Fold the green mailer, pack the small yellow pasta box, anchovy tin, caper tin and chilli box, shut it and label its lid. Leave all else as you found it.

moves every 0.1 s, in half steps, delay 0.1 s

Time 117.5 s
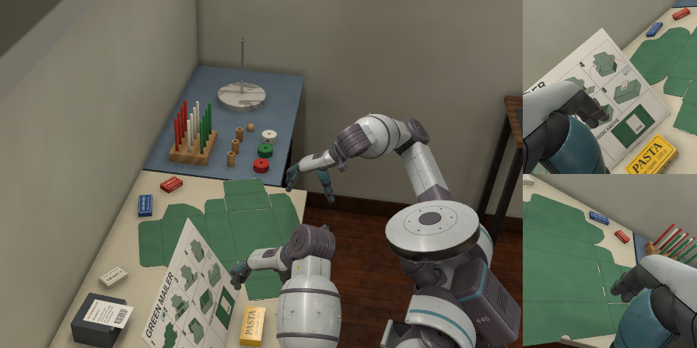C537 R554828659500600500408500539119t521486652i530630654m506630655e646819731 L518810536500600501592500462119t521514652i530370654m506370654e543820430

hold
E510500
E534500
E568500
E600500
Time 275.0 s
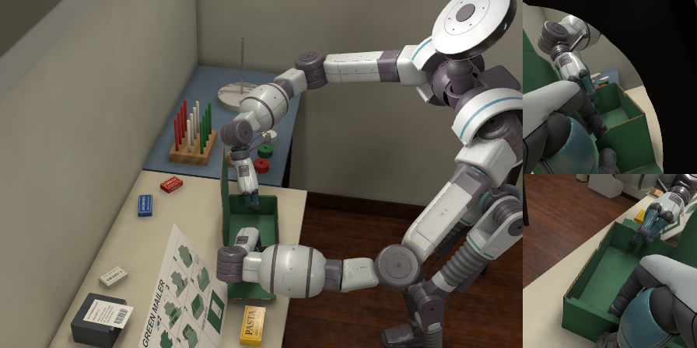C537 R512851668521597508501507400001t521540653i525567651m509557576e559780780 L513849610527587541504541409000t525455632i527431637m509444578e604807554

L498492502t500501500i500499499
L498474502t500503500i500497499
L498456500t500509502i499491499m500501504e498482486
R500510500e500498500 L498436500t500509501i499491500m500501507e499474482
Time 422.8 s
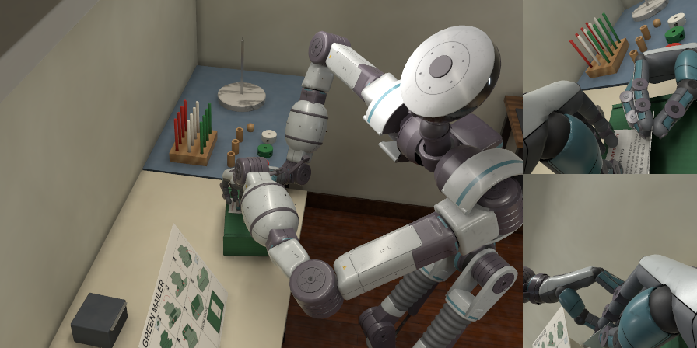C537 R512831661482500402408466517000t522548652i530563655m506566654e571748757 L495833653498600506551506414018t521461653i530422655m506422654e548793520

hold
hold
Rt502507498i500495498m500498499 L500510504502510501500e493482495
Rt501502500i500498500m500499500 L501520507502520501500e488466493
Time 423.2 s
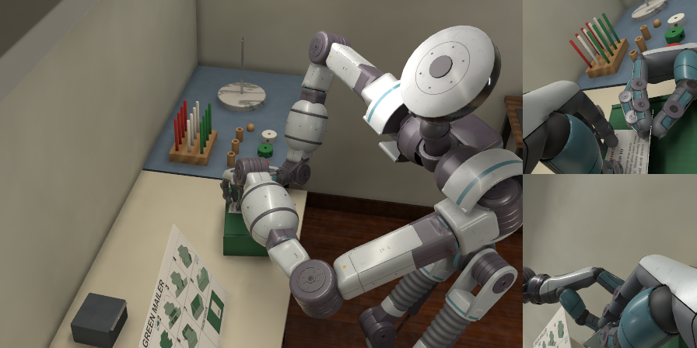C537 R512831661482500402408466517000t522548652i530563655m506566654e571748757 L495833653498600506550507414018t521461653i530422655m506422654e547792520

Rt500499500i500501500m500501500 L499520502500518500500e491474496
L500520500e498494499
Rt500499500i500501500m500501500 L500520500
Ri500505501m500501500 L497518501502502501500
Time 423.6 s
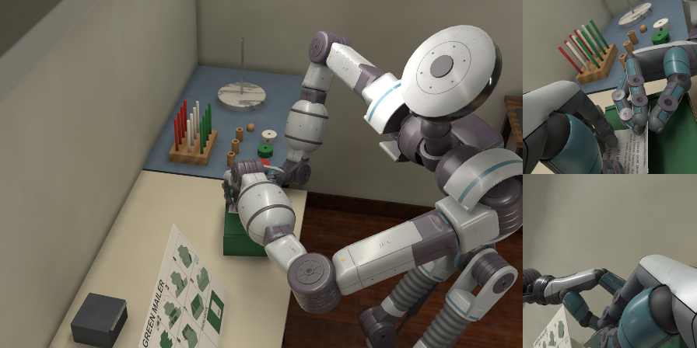C537 R512831661482500402408465517000t521545653i530562654m506567654e570748757 L496834654498600507542507409018t521461653i530422655m506422654e546787520

Rt501498500i500507500m500503500 L497518501
Rt501493500i500515500m500509500
Rt500489500i500515499m500509500
R497500503t500489500i500511500
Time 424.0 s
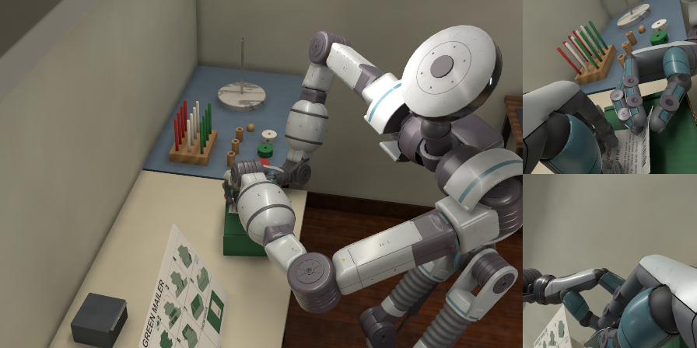C537 R512831661482500402408466517010t522542653i530571654m506573654e570748757 L496834654498600507541507409018t521461653i530422655m506422654e546787520

R497500512t500491500i500504500 Lt500501501
R500498526t501493500
R504494547t503495500
R511488567t504498501 Lt499503501
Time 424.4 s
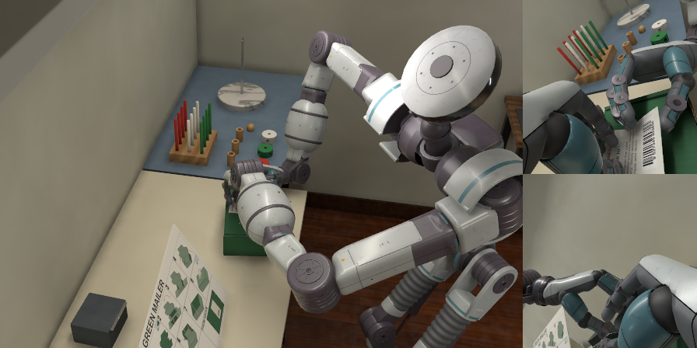C537 R512830663482500402408465517025t519532652i530578654m506577654e573747758 L495834654499600507541507409015t523458653i530422655m506422654e546787520

R520478584500500506500 Lt497506501
R528466594499500513500t505500501 Lt496509502
R535452594499500517500t505502500 Lt496508501
R539446585501500520500t503503500 L497516497500500500500t495509502
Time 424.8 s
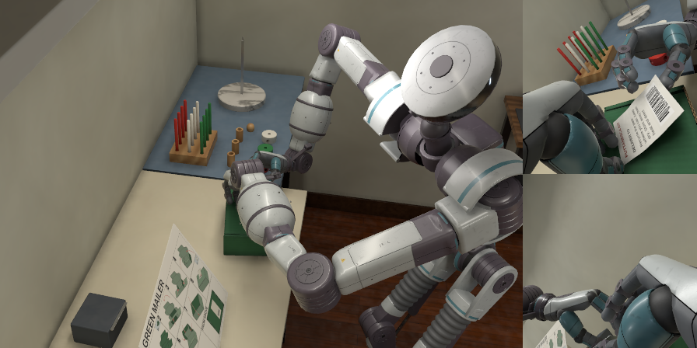C537 R517825681482499402410460517026t522531653i530578654m506577654e583739761 L496834654499600507541507409015t524458653i530422655m506422654e546787520

R535452566499500519500t501503500 Lt495509502
R530460549498498516500t500503500 Lt495510502
R521470533497498512500t499502500 Lt495511502
R517480522t498502500
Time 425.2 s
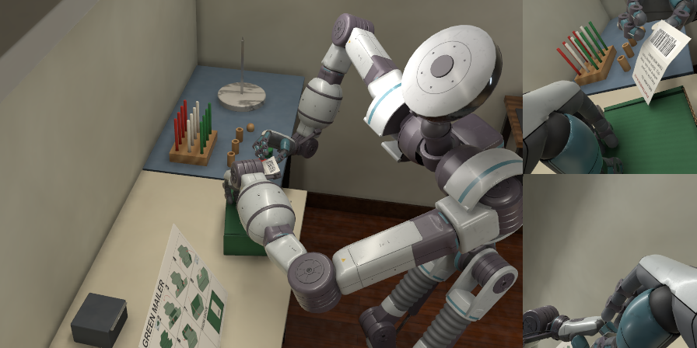C537 R524815694483497402416449517022t524535653i530578654m506577654e591732763 L496834654499600507541507409015t523458653i530422655m506422654e546787520

R509490510498500504500 Lt494512502
Rt498501500 Lt494513502
hold
Lt493514502
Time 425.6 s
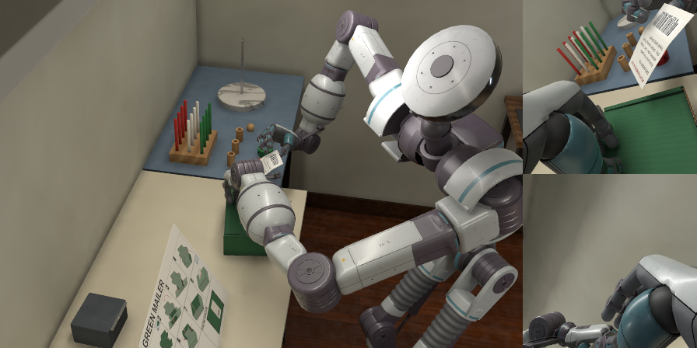C537 R526813696483496402417447517021t522536653i530578654m506577654e592732763 L496834654499600508541507409015t523458653i530422655m506422654e546788520

Rt499500500 Lt493514502
Lt493515502
R496502500 Lt493515502
Lt494515502
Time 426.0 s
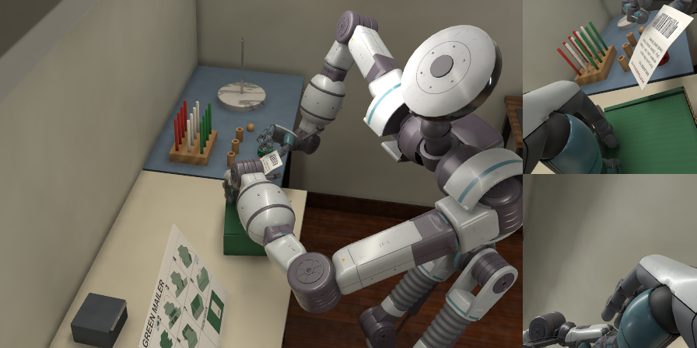C537 R526813696483496402417447517021t521536653i530578654m506577654e592732763 L496834654499600508541507409017t521460653i530422655m506422654e546787520

hold
Rt500499500 Lt494514502
hold
hold
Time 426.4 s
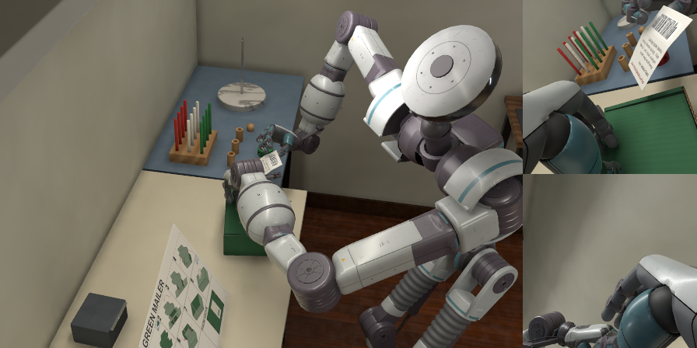C537 R526813696483496402417447517021t521536653i530578654m506577654e592732763 L496834654499600507541507409021t520463653i530422655m506422654e546787520

Lt496511501
Lt496510501
R493502491499502497500 L498512495
R486504477498506495500 L498500495t497507501
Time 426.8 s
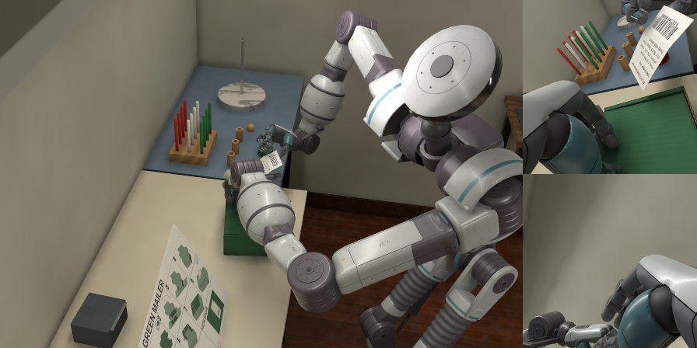C537 R525813695482495402417447518022t521535653i530578654m506577654e592732763 L496834654499600507541507409023t519466654i530422655m506422654e546787520

R480506464499510493500 L498488495502498501500
R480506459499510493500 L498478495502496501500t499503501
R480506459497510492500 L500474489t503493499
R481506462497510492500 L502480479499496502500t504490499
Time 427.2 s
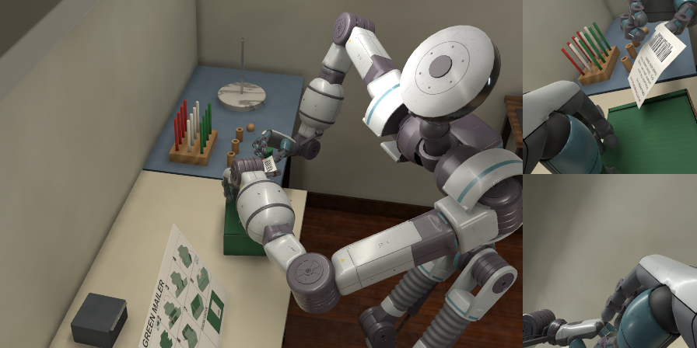C537 R521814687475495403416452524022t521535653i530578654m506577654e589734762 L495830653499600507543507410028t518470655i530422655m506422654e546786518

R481506462499512493500t501501500 L501484461
R479506461499512493500 L503484441500496500500
R480506459497510492500 L502486421501496498500e520490430
R480506459497510492500 L501490408501494498500e526490420
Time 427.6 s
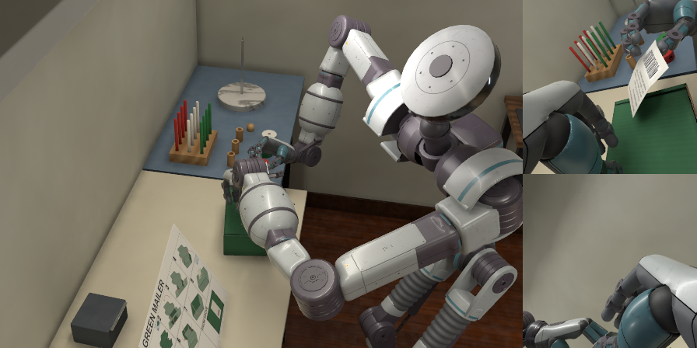C537 R516815679467494406415457532021t522536653i530578654m506577654e586736762 L496827641498600507545507411019t521462654i530422655m506422654e548784508

R482506460499510493500 L502494423e525492435
R482506460498510495500 L501498461
R481508462499512493500
R480510464497512492500t500499500
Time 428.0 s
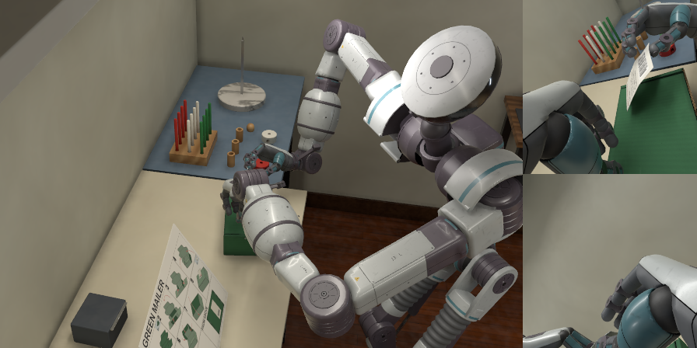C537 R512816671460494409416462539021t522536653i530578654m506577654e581740761 L496826631498600508547508412019t521462654i530422655m506422654e552783499

R480508464497510492500
R480506459499510493500
R485502468498508495500
R493500484499504497500
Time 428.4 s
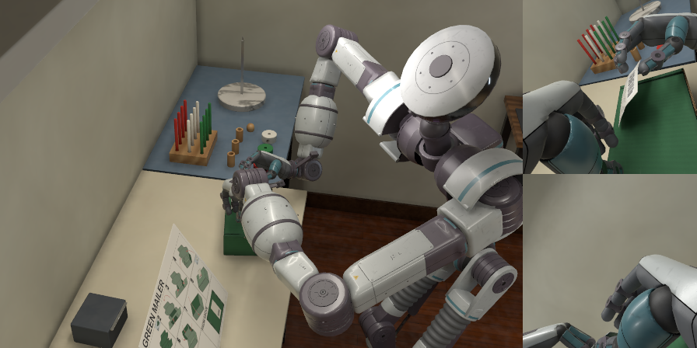C537 R508817663453494412418467546022t522535653i530578654m506577654e575744759 L496826631498600507547507412019t521462654i530422655m506422654e552783499

R499502497
hold
hold
hold
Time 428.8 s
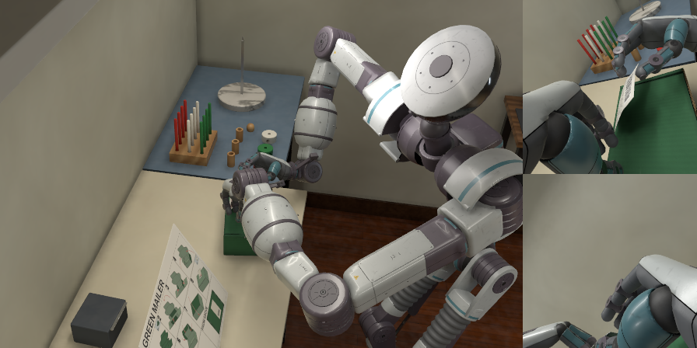C537 R507818663453494412418467546022t522535653i530578654m506577654e575744759 L496826631498600507547507412019t521462654i530422655m506422654e552783499

hold
R500498500t500501500
hold
R502500501
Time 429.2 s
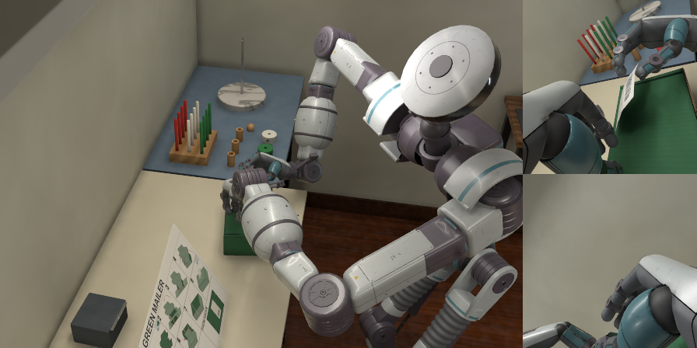C537 R507817663453495412418467546021t522536653i530578654m506577654e575744759 L496826631498600507547507412019t521462654i530422655m506422654e552783499

hold
R500500500t499500500
hold
Rt499499500
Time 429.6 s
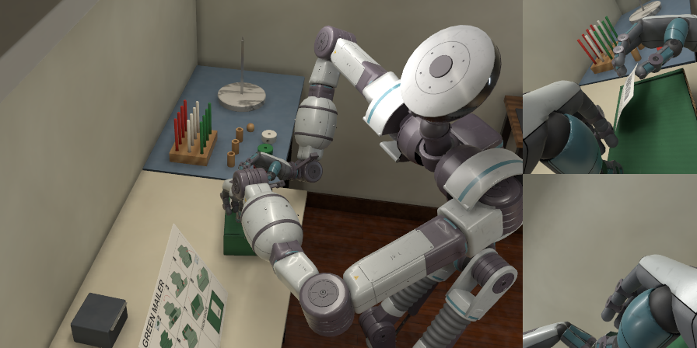C537 R507817663453495412418467546021t521536653i530578654m506577654e575744759 L496826631498600507547507412019t521462654i530422655m506422654e552783499

Rt500499500
hold
R501504498502498501500 L502500501500498500500
R502508496502496501500
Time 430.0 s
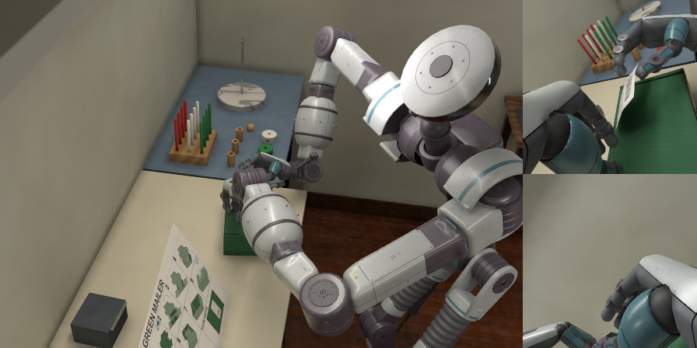C537 R508818663453495412418466546022t521535653i530578654m506577654e575744759 L496826631498600507547507412019t521462654i530422655m506422654e552783499

R501512498502496501500 L503502503
R503512499503496499500 L502502505
R509514499502498496500 L503502508
R515516500 L503502508
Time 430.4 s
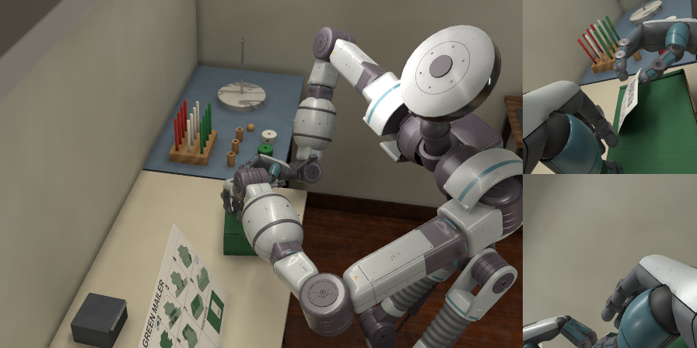C537 R508820662455496411416467543022t521535653i530578654m506577654e574745759 L496826632498600507548507412019t521462654i530422655m506422654e551784500

R520522499500500494500t501500500 L504504510
R520528499499500491500 L505504515
R518532499500500489500 L505506524
R515536500501500487500 L505508530
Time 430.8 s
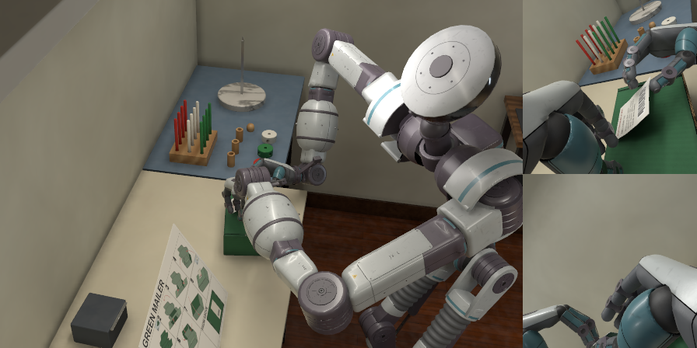C537 R513826662455499411415471543022t522535653i530578654m506577654e572746758 L497827635498600507548507412019t521462654i530422655m506422654e551785502

R510534502500500485500 L505510535
R506530500500500485500 L506510537497498501500
R503522499501500487500 L507512542
R500516500500500489500 L507512542500500500500
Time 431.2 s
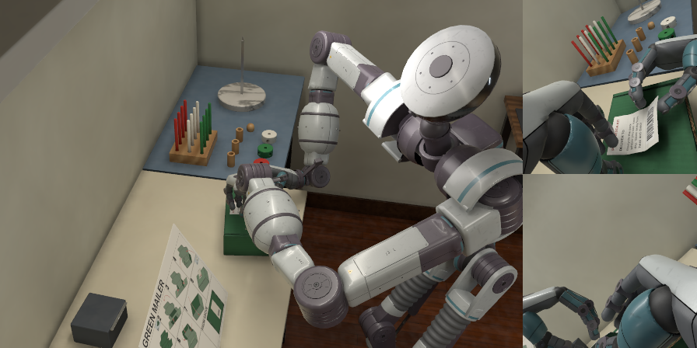C537 R514832662455503411412480543022t522535653i530578654m506577654e571747757 L499829643498600506548506413019t521462654i530422655m506422654e548786509

L504508528
R500502500
L500500500
Rt499501500
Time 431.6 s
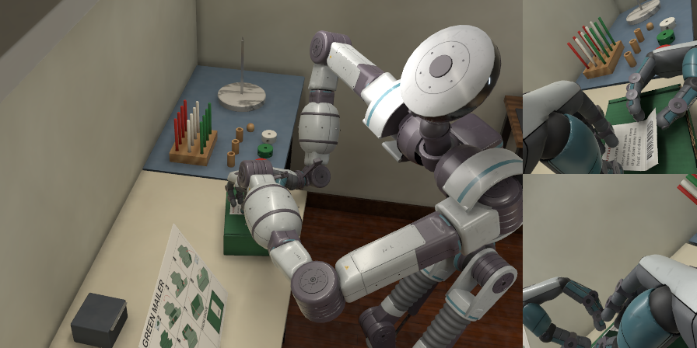C537 R514833662455504411412483543022t522535653i530578654m506577654e571747758 L499830647498600506548506413019t521462654i530422655m506422654e548787512

L498502504
L492508518500496500500
L489516532500494500500e492504529
L493524527
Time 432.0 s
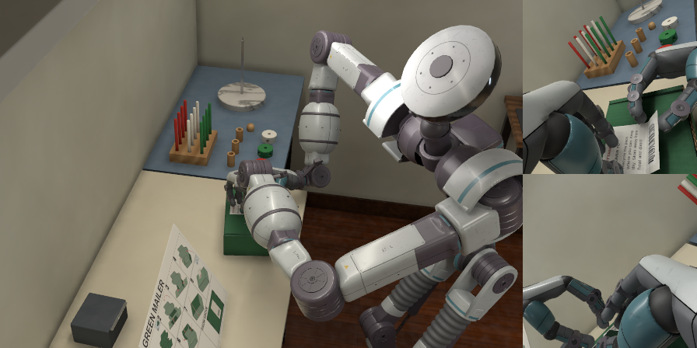C537 R514833662455504411412483543021t521536653i530578654m506577654e572747758 L498832650498600506550506414019t521462654i530422655m506422654e547788516

L497524514
L501516503
Rt501500500 L501512498t501498499
L503504499
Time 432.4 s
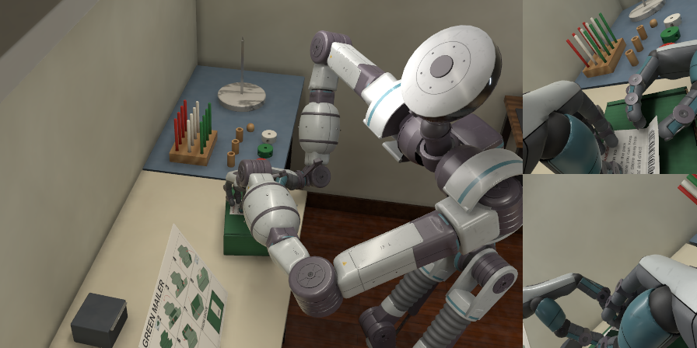C537 R514833662455504411412482543020t519536653i530578654m506577654e571747758 L498834652498600506551506414019t520462653i530422655m506422654e547788518

Rt503499501 L508494497t502499500
Rt502503500i500499500 L518490494
Rt501507498i500497499m500498499 L527494492
Rt500505499i500498500m500499500 L524508495
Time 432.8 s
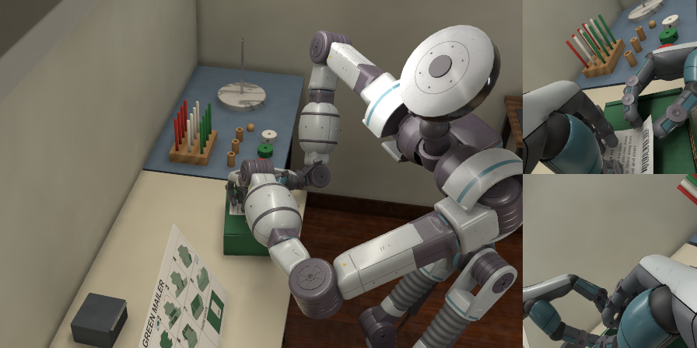C537 R514833662455504411412483543018t522538653i530577654m506577654e572747758 L501833651498600506551506414018t522461653i530422655m506422654e548789515

Rm500499500 L512518496t500501500
L503516499
Rt501497501i500502500m500501500 L500512500
R502500501
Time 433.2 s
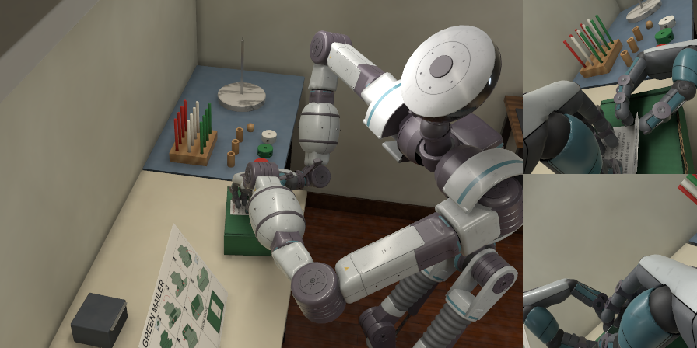C537 R514833662455504411412482543015t520541653i530576654m506576654e571747758 L503835651498600506551506414017t522460653i530422655m506422654e548790515

R506500500t502496501 Lt500503501
R508498501
R511498500t504497500 Lt500504501
R513496499t505497500
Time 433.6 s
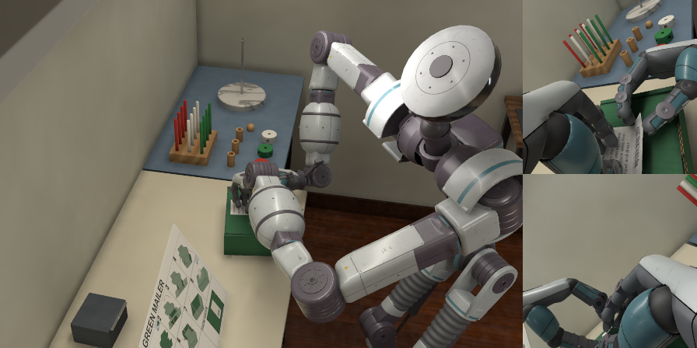C537 R516834662455505411412482543018t519538653i530578654m506577654e572747758 L503834651498600506551506414017t522460653i530422655m506422654e548790515

R513496499t503499500 Lt499504501
Rt499501500
Lt499505501
hold
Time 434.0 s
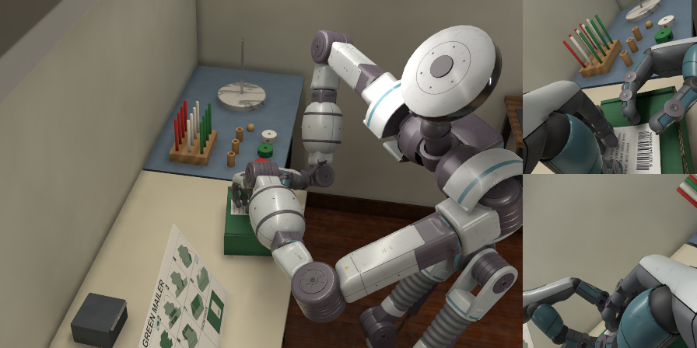C537 R517833662455504411412482543019t522538653i530578654m506577654e572747758 L503834651498600506551506414017t521460653i530422655m506422654e548790515

hold
R508490516t500498500i500503500m500503500 Lt499505501
R516476535t500494500i500506500m500507500 L498506499
R525462560501500503500t500491500i500509500m500510500 L502498501501506503500
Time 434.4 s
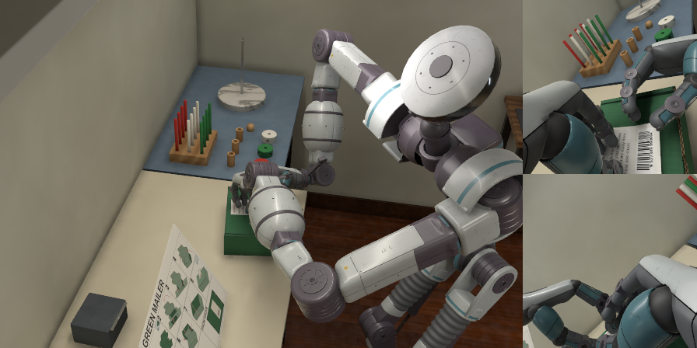C537 R519830667455504411412482543027t521535653i530582654m506582654e576743759 L503834651498600506550506414018t521461653i530422655m506422654e548790515

R530454573501500507500t500490500i500510500m500510500 L505490504501512503500t499505501
R530460569500500511500 L514490514502522501500
R523468555498500510500 L521496522500528500500t500499500
R520474547498500510500 L517512516500526500500t501497500e492490510
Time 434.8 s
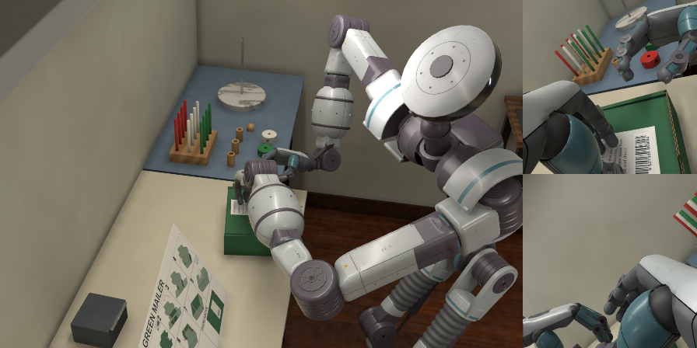C537 R525822679455502411413477543043t521527653i530590654m506590654e587732762 L506833653498600507538507408022t521465654i530422655m506422654e547788516

R521472550500500511500 L508520508500520500500
R530464564500500515500 L504516502500512500500
R536456575499500517500 L504510502t500498499
R534462570498500514500 L506500500
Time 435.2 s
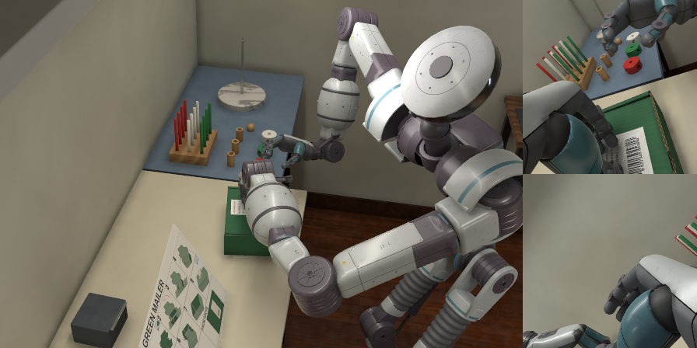C537 R531814692455498411415469543043t521526653i530590654m506590654e594725762 L507834654499600507528507404019t520462653i530422655m506422654e546787517

R525472554497500512500e530478501 L513488499
R513484527 L532484500
R503494508 L549490501
L542512498
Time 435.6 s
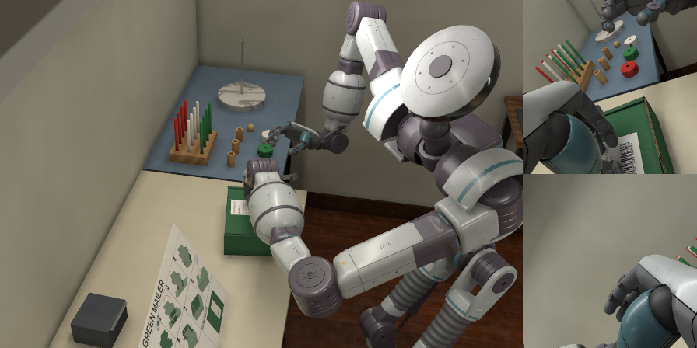C537 R534810699455495411417465544043t521526653i530590654m506590654e599722762 L514832654499600507528507404018t521461653i530422655m506422654e547787515

L522526498
L506524500
hold
Lt501501501
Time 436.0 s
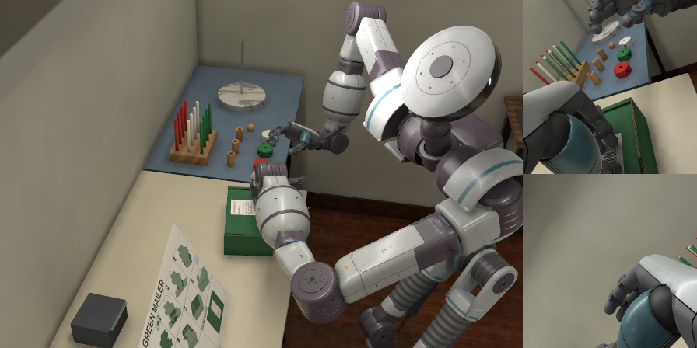C537 R534810699455495411417465544043t521526653i530590654m506590654e598722762 L516835654498600507529507404018t520461652i530422655m506422654e548789514

Lt502501501
hold
hold
L501490498t503503501i500498500m500498500
L500466494t503507501i500495500m500494500e496478490
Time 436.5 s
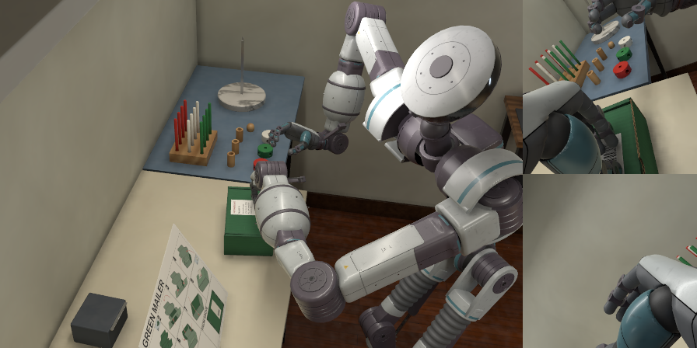C537 R534810699455495411417465544043t521526653i530590654m506590654e598722762 L517834654499600506528506404019t521462653i530422655m506422654e548789514

L503444473502498501500t501510500i500492500m500491500e497466471
L505436450502496501500t499510500i500490500m500490500
L507446440501496498500
R501498498 L508454443501496498500
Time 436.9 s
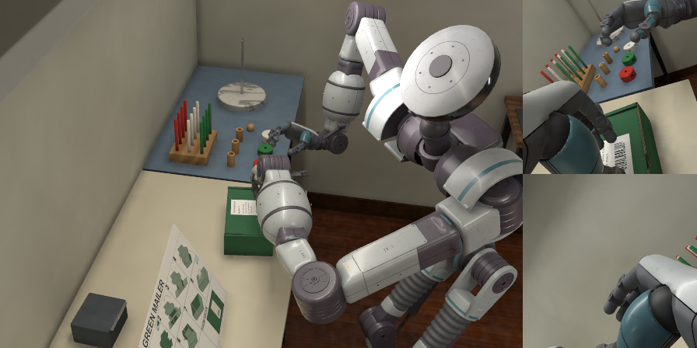C537 R534810699455495411417465544043t521526653i530590654m506590654e598722762 L518821644498600507531507405042t522473654i530411655m506411654e548783506

L508466449500496500500
L509472452498494499500
L509474452
L510476450499496497500
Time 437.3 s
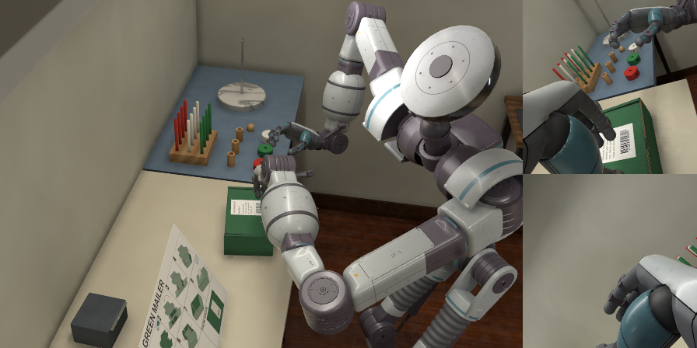C537 R534810699455495411417465544043t521526653i530590654m506590654e598722762 L520816635498600507534507406043t522474654i530410655m506410654e552779496

L509480446501496498500e521484450
L510480439500494500500e525482445
L512478425e536482433
L512478414501496498500e546484426
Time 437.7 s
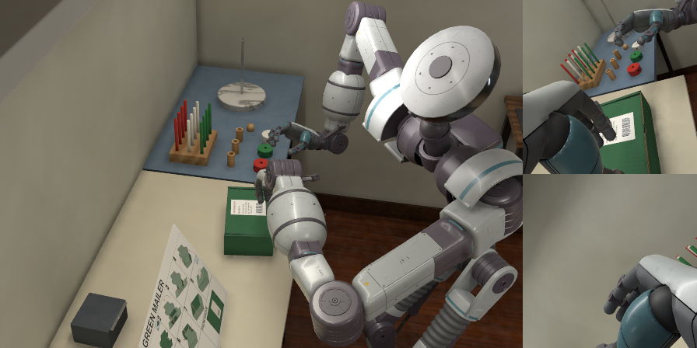C537 R534810699455495411417465544043t521526653i530590654m506590654e598722762 L522811622498600507537507407043t522474654i530410655m506410654e558776484

L510484424499496497500
L507492447498496499500
L504496476
hold
